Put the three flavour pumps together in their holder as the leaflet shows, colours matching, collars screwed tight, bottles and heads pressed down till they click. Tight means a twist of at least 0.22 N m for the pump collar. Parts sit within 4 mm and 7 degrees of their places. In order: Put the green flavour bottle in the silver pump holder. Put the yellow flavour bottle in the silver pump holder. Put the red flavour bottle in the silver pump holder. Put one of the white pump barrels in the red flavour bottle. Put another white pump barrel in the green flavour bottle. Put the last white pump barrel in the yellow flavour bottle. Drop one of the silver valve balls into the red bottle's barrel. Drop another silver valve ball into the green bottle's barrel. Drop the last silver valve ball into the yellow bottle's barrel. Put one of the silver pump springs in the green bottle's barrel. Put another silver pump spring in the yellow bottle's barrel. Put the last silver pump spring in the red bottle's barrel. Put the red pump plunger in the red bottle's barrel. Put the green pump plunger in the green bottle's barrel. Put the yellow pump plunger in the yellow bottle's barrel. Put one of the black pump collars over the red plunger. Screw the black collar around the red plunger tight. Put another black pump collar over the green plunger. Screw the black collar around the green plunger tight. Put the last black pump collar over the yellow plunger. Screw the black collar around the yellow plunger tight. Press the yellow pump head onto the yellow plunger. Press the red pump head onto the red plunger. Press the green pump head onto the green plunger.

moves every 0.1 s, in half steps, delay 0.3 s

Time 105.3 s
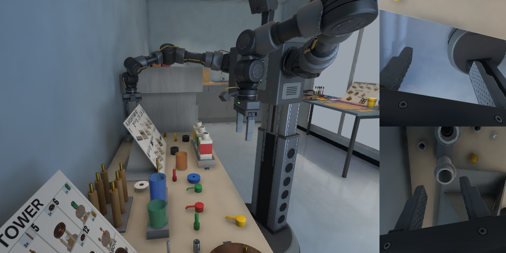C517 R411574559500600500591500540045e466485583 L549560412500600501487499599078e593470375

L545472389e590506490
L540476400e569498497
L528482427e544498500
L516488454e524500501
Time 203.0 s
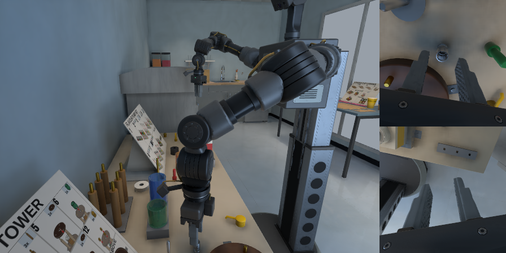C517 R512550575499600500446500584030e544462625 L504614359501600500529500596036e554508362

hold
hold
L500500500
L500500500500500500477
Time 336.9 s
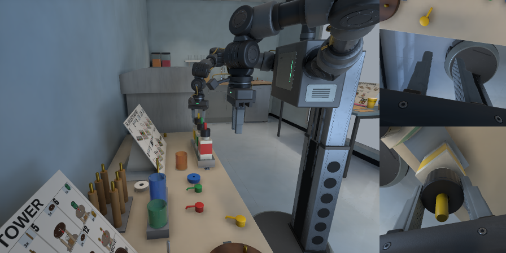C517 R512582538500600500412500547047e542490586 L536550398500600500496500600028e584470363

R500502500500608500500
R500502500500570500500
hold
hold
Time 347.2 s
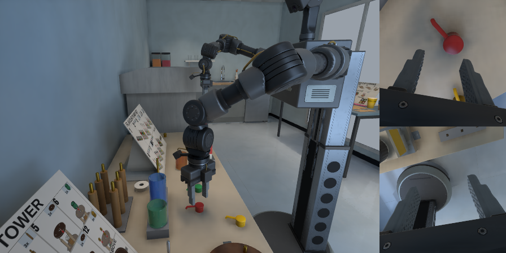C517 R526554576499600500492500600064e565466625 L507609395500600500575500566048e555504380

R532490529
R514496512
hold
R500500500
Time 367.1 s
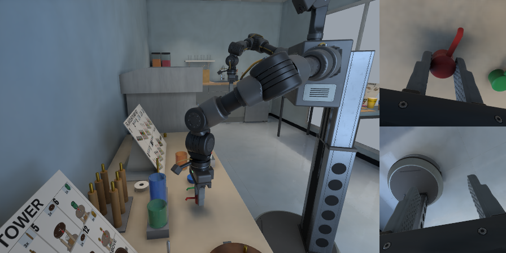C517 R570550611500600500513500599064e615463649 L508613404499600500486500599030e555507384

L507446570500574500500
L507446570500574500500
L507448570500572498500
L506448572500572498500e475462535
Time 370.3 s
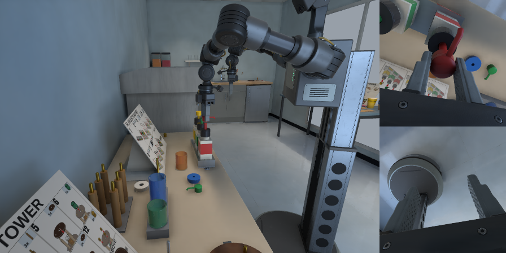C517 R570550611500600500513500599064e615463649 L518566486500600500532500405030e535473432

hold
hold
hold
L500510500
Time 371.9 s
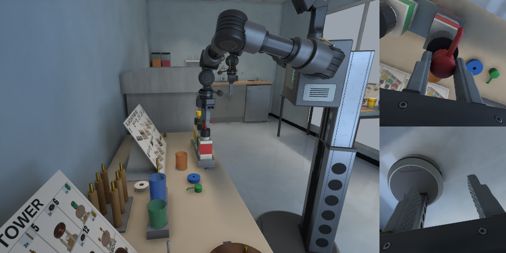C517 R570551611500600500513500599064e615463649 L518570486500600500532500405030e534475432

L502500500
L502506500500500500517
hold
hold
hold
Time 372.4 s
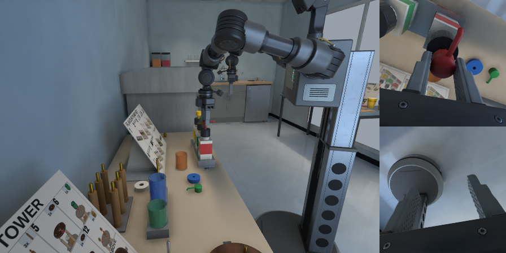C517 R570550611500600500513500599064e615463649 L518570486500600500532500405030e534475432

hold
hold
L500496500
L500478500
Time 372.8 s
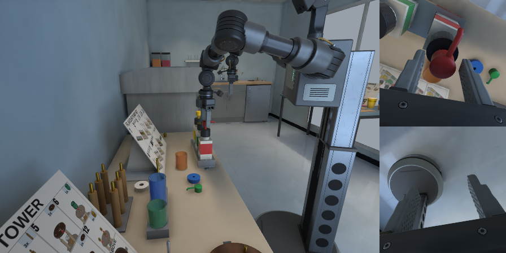C517 R570550611500600500513500599064e615463649 L518570486500600500532500405047e534476432

L500458498500498500500
L499448494500490500503
L498454486500476500500
L494472469500452500500e512482473
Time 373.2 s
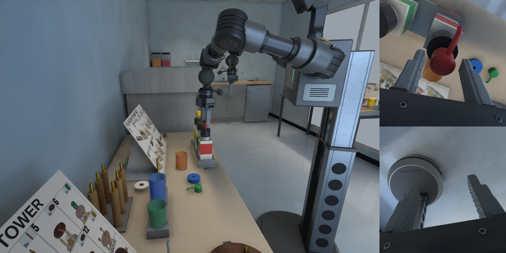C517 R570551611500600500513500599064e615463649 L518566486500600500533500405047e535473432

L492494455500428500500
L490512444500414500500
L490526442500410500500
L490540442500412500500
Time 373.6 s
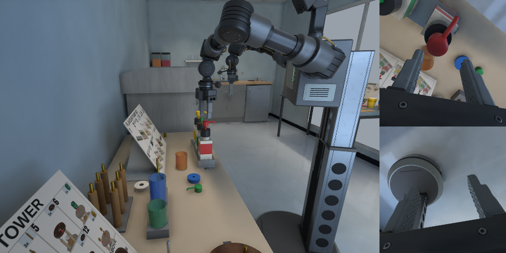C517 R570550611500600500513500599064e615463649 L517560480500600500561500420050e537470426

L489550446500414500500
L491554446500414500500
L491554446500416500500
L491554446500414500500e507540465
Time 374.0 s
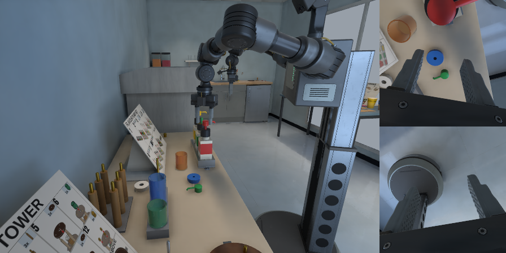C517 R570550611500600500513500599064e615463649 L515568468500600500596500472050e538477416

L489554446500414500500e509536467
L491554446500414500500
L491554446500416502500
L491554446500414502500
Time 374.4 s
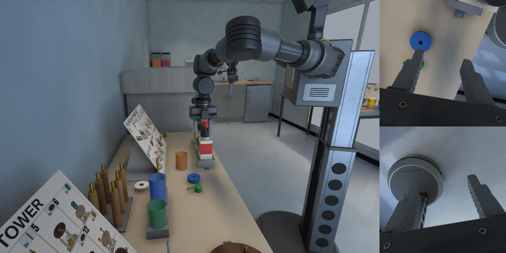C517 R570550611500600500513500599064e615462649 L513579457500600500595500533050e539486408

L489554446500416500500
L489554446500416500500
L491554446500416500500
L491552446500414502500e511532475
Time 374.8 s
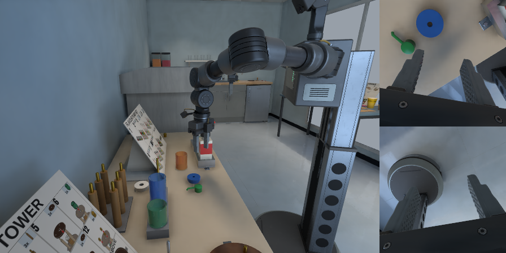C517 R570550611500600500513500599064e615463649 L511590446500600500559500581050e542495401

L491552446498416500500
L491550450500420500500
L492546455500428502500
L495534465500446502500
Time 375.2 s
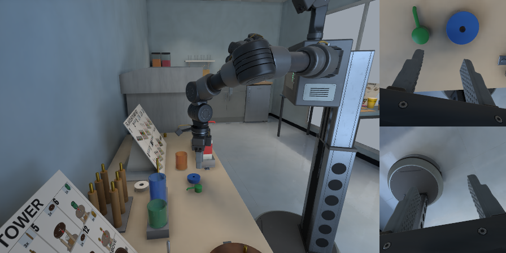C517 R570550611500600500513500599064e615462649 L509601435500600500501500600050e545502396

L497520479500466502500
L497508492500484500500
hold
hold
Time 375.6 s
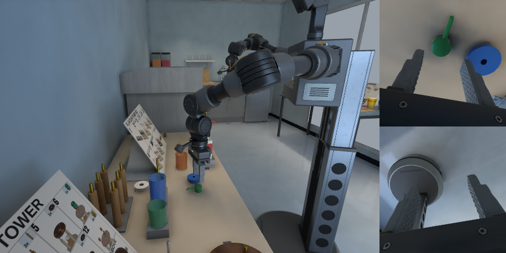C517 R570550611500600500513500599064e615462649 L508609428500600500462500593050e547508394

hold
L502512500
L502528500
L502546500500498500500
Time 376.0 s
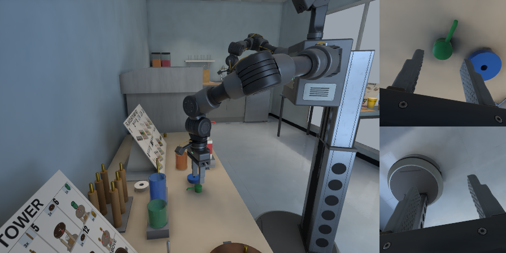C517 R570551611500600500513500599064e615462649 L508609427500600500460500592050e547508394

L500552500
L500546500
L500530498
hold
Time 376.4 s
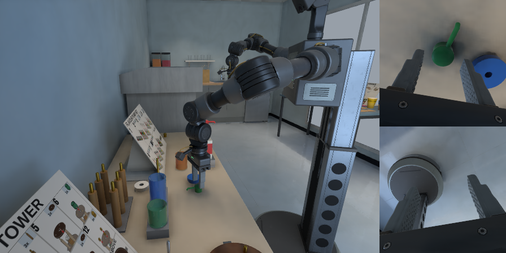C517 R570550611500600500513500599064e615462649 L508617427500600500459500591050e546513396

L500502500
hold
L500500502
hold
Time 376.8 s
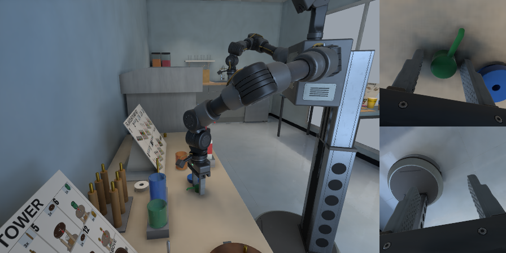C517 R570550611500600500513500599064e615462649 L508621427500600500459500591050e546515397

hold
L500500500500500500472
hold
hold
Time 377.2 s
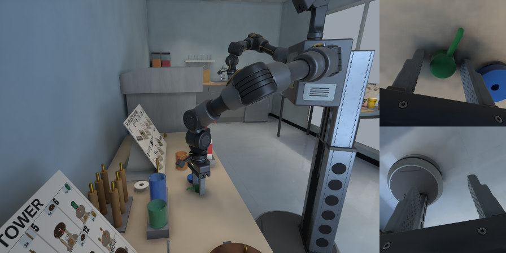C517 R570550611500600500513500599064e615462649 L508621427500600500459500591050e546515397

hold
hold
hold
L500486500500500500491
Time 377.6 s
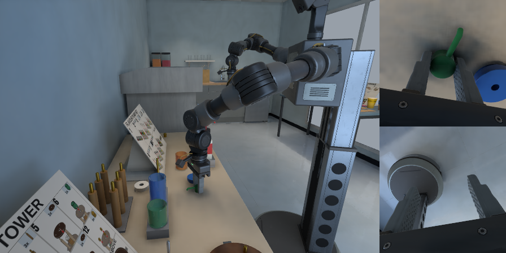C517 R570550611500600500513500599064e615462649 L508621427500600500459500591030e546515397

L500464500
L501444506500508500500
L504432517500520500500e497456494
L502426533500536500500
L503422551500554500500
L504420561500566500500
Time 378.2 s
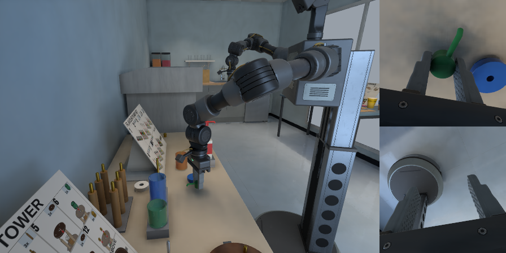C517 R570550611500600500513500599064e615462649 L508613428500600500463500593030e546509395

L503420563498570500500
L503422563498570498500
L505422565500570498500
L505422563500568498500e482446540
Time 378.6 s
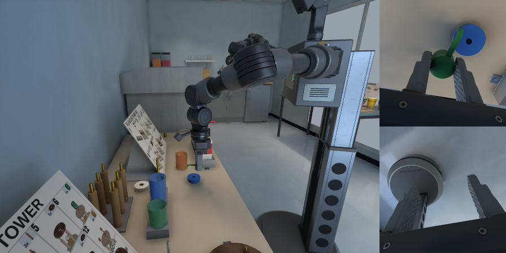C517 R570550611500600500513500599064e615463649 L508597438499600500501500600030e544499398

L505420563500570500500e486430543
L503422563500570500500e487426553
L503422563500570500500e491432549
L505424565500570498500e493440552
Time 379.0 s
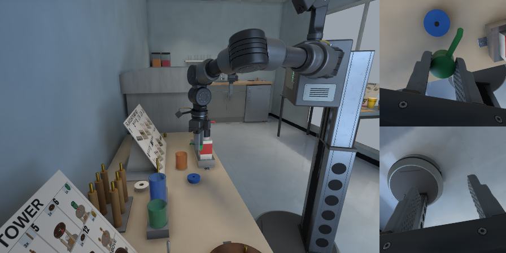C517 R570550611500600500513500599064e615462649 L509581452500600500549500587030e540487406

L505430567500574498500
L505448569500576500500
L504468573500580500500
L504484575500584500500
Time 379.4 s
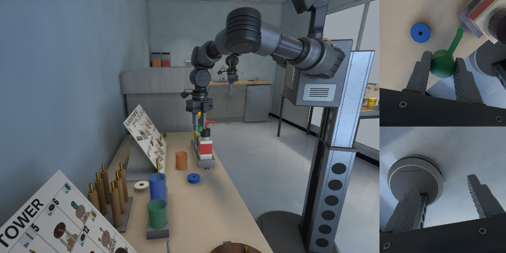C517 R570551611500600500513500599064e615463649 L510565465500600500586500552030e538475417

L504494577500586500500
L506500577500586500500
L506502577500586500500e494484576
L506502577500584500500
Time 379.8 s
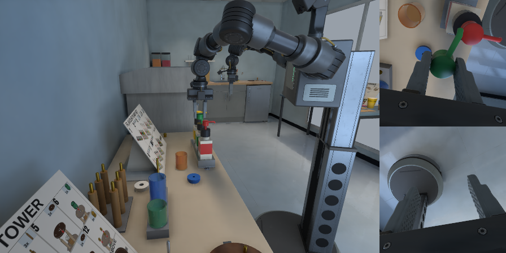C517 R570550611500600500513500599064e615463649 L511559480500600500600500495030e536470430

L506502577502586500500
L506506575502584500500e497504568
L505512569500578500500
L502514557500562500500
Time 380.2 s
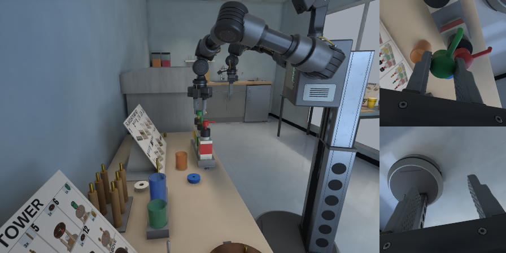C517 R570550611500600500513500599064e615463649 L512559496500600500579500439030e535467446

L503512539500544500500
L501506520500524500500
hold
L500500500502502500500
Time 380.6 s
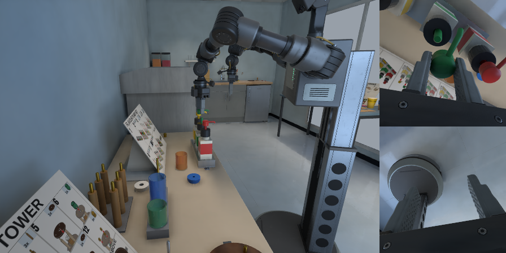C517 R570551611500600500513500599064e615463649 L512561510500600500539500408030e535468458

hold
L500500498500500500500
hold
L502500500
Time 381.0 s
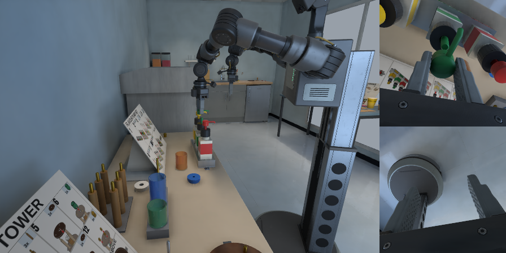C517 R570550611500600500513500599064e615463649 L513562511500600500533500405030e535468458

L510508503
L518518504500502500500
L514522504
L506518501
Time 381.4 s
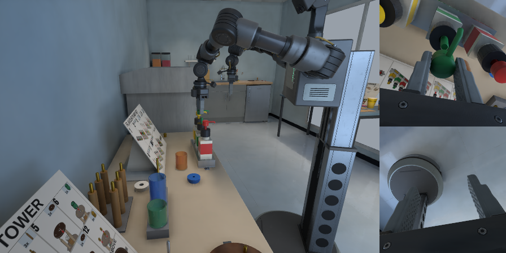C517 R570551611500600500513500599064e615462649 L513562511500600500533500406030e535469458

L500518500
L500518498
L500512500
L500504500
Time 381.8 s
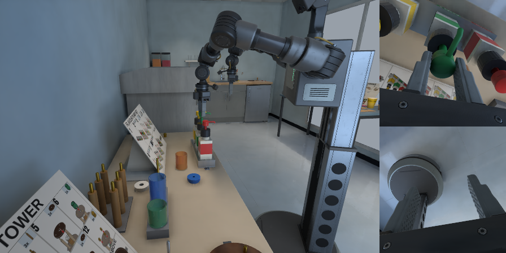C517 R570550611500600500513500599064e615462649 L515566512500600500532500405030e534471459

hold
hold
L500510500
L500516500
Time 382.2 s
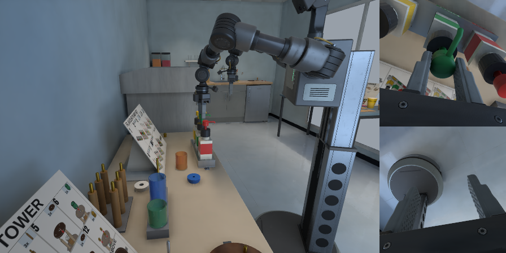C517 R570550611500600500513500599064e615462649 L515568512500600500532500405030e534472459

L500522498
L500524498
L500522498
hold
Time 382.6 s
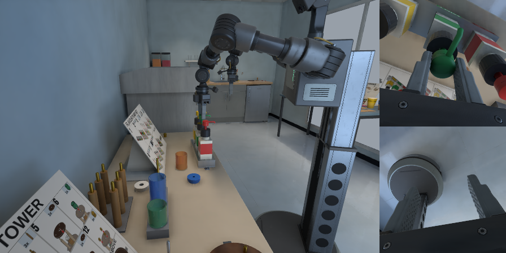C517 R571550611500600500513500599064e615462649 L515569512499600500532500405030e534473459

hold
L500502498
L500492498
L498490500
hold
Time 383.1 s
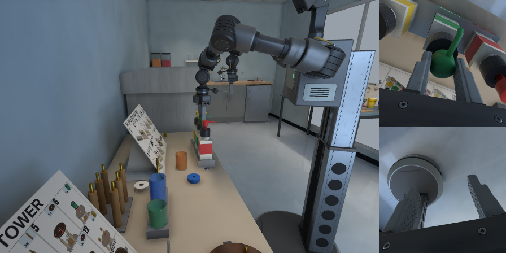C517 R571550611500600500513500599064e615463649 L515570512499600500532500405030e534474459

hold
hold
L502500500
L502506500500500500517
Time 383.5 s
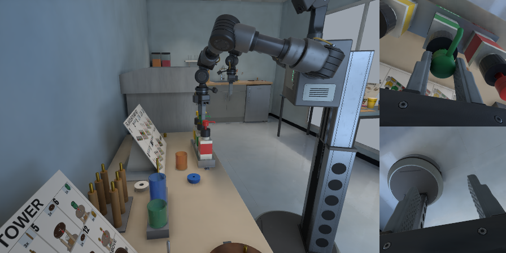C517 R570551611500600500513500599064e615463649 L515570512500600500532500405030e534473459

hold
hold
hold
L500498500
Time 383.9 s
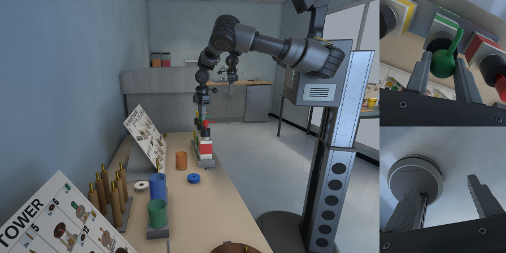C517 R570550611500600500513500599064e615462649 L515570512500600500532500405037e534474459

L500482500
L500462498
L504442488
L508432473
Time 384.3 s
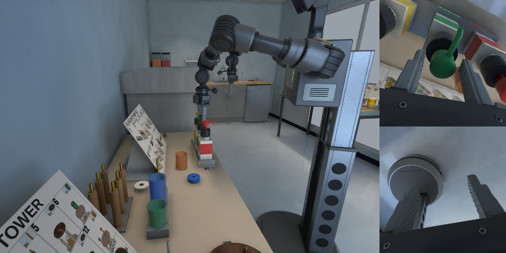C517 R570551611500600500513500599064e615463649 L515569512500600500532500405047e534473459

L516430444
L521434418
L525434403
L528434401
